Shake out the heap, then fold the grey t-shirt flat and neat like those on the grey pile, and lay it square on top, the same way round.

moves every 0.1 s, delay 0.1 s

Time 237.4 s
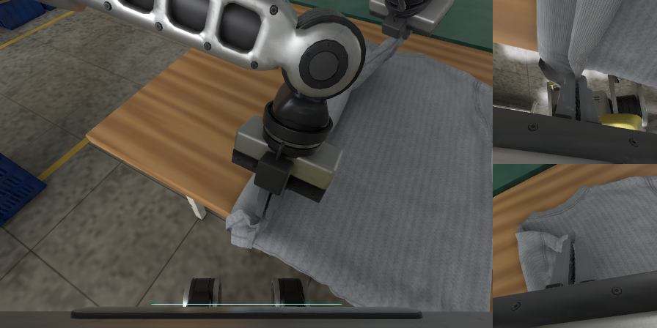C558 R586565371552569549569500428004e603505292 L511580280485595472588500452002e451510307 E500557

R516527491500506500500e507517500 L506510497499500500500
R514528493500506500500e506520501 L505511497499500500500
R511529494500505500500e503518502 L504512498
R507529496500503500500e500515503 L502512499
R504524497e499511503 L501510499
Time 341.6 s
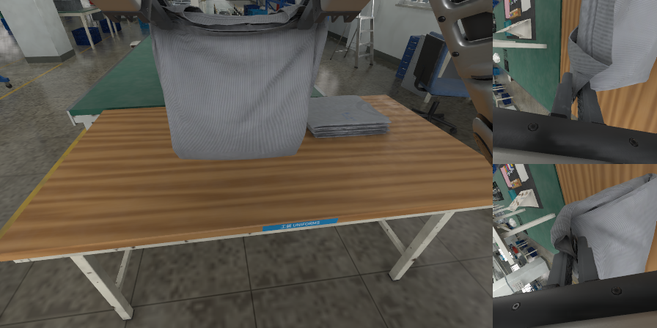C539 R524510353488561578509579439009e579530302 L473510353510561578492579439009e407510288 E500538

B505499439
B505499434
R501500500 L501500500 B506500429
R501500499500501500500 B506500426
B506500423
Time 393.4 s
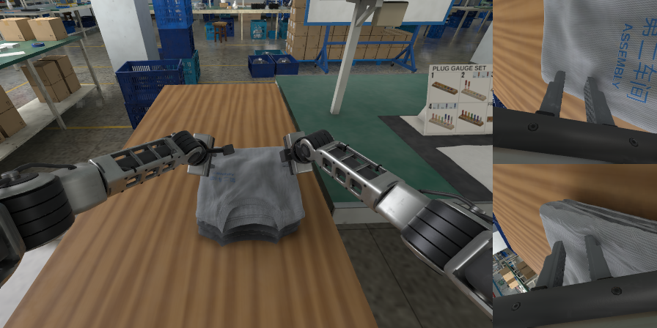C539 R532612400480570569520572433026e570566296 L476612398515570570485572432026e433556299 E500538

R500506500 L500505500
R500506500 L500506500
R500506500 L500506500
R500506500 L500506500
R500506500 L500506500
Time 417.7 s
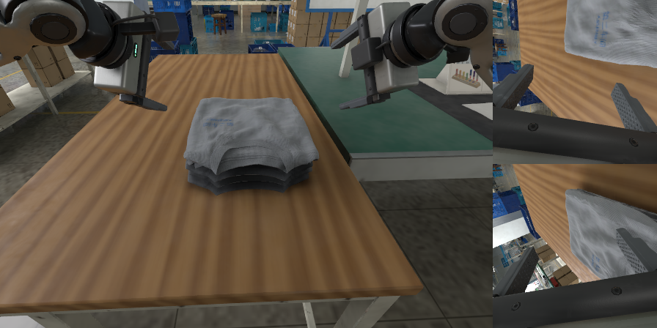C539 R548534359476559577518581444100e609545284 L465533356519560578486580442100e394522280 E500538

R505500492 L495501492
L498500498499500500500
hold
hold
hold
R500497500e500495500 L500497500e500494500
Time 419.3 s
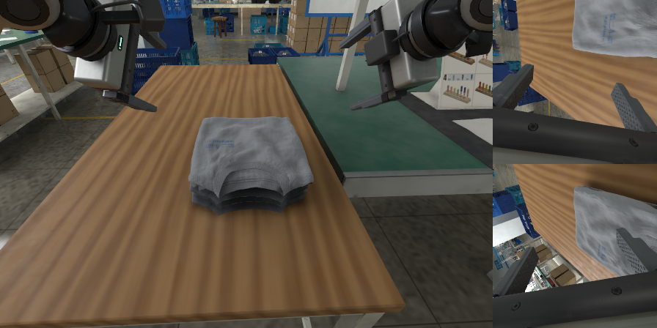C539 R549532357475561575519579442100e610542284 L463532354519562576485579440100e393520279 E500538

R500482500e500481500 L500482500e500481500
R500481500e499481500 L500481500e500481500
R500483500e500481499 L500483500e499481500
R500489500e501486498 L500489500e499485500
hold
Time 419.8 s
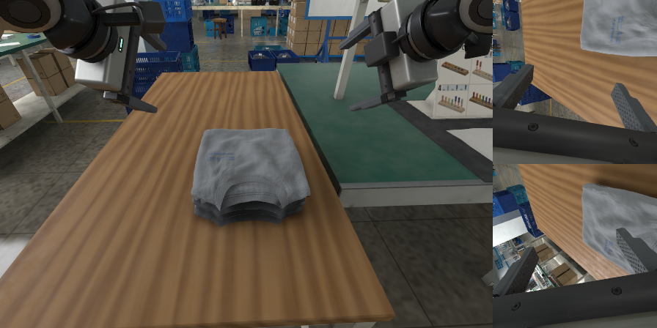C539 R549534357475561575519579442100e610544283 L463533354519562576485579440100e392521279 E500538

hold
hold
hold
hold
hold
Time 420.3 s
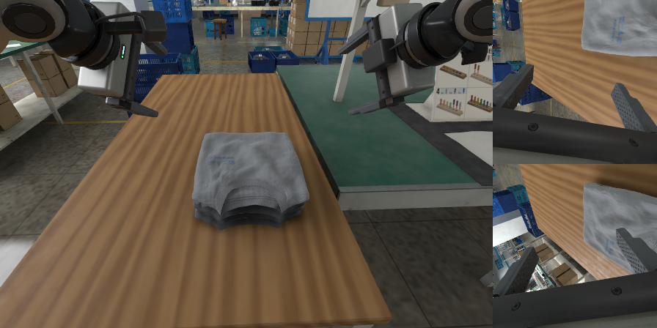C539 R549535357475561575519579442100e610545283 L463534354519562576485579440100e392522279 E500538

hold
hold
hold
hold
hold
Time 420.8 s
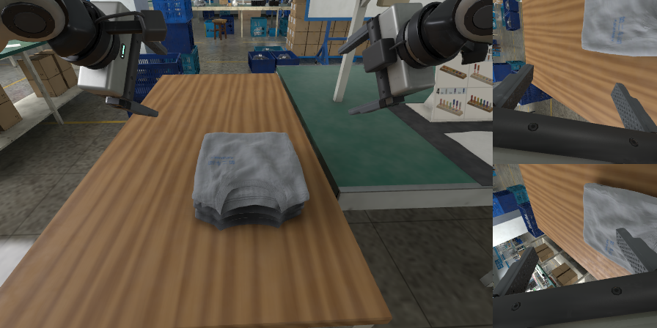C539 R549535357475561575519579442100e610545283 L463534354519562576485579440100e392522279 E500538

hold
hold
hold
hold
hold
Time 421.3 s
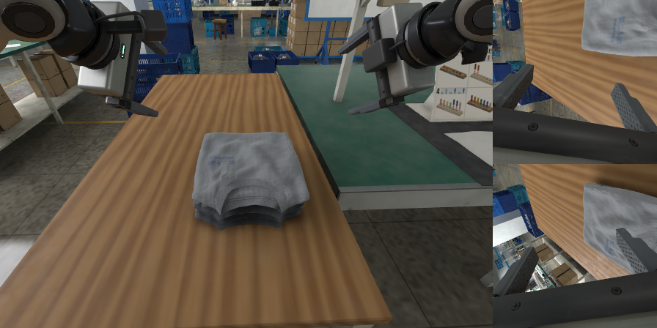C539 R549535357475561575519579442100e610545283 L463534354519562576485579440100e392522279 E500538

done
